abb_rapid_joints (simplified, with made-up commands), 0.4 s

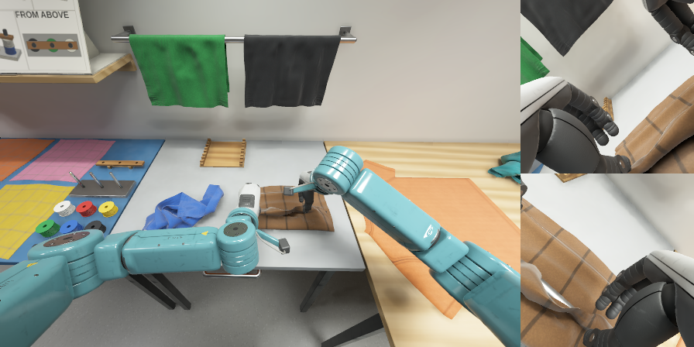R joints 53 26 -49 110 26 -98 53, 522 -125 829, -12 0 -99, 99 -1 -12, 24, tips 15 27 124, 21 66 125, 4 66 125. L joints 61 20 -84 114 -12 -92 83, 518 21 830, 45 0 -89, -89 1 -45, 24, tips 15 -27 124, 21 -67 125, 4 -66 125. Torso joints 233. Base. Head 0 45. Camera 180 0 1290, 71 0 -71, 0 -100 0
T_ROB_R: MoveAbsJ [53.2,25.8,-48.6,110.0,26.2,-97.9,52.5], v10, fine, tool0;
T_ROB_R: g_MoveTo 24.1;
T_ROB_R: Set_thumb [15.4,27.2,124.4];
T_ROB_R: Set_index [21.0,66.2,125.3];
T_ROB_R: Set_middle [4.1,66.4,125.1];
T_ROB_L: MoveAbsJ [60.6,19.9,-84.3,114.0,-12.1,-92.3,83.2], v10, fine, tool0;
T_ROB_L: g_MoveTo 24.1;
T_ROB_L: Set_thumb [15.1,-27.5,124.4];
T_ROB_L: Set_index [21.1,-66.8,125.2];
T_ROB_L: Set_middle [4.2,-66.3,125.2];
Set_torso [233.4];
Set_base [0.0,0.0,0.0];
Set_head [0.1,45.0];

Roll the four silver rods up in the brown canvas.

T_ROB_R: MoveAbsJ [55.9,28.2,-44.4,103.8,35.0,-98.9,46.3], v100, fine, tool0;
T_ROB_R: Set_thumb [15.3,27.2,124.1];
T_ROB_R: Set_index [21.1,66.7,125.3];
T_ROB_R: Set_middle [4.2,67.0,125.5];
T_ROB_L: MoveAbsJ [64.5,19.4,-78.3,110.6,3.7,-91.0,78.3], v60, fine, tool0;
T_ROB_L: Set_thumb [15.1,-27.6,124.4];
T_ROB_L: Set_index [21.1,-67.2,125.6];
T_ROB_L: Set_middle [4.4,-66.3,125.5];
Set_head [0.1,44.9];
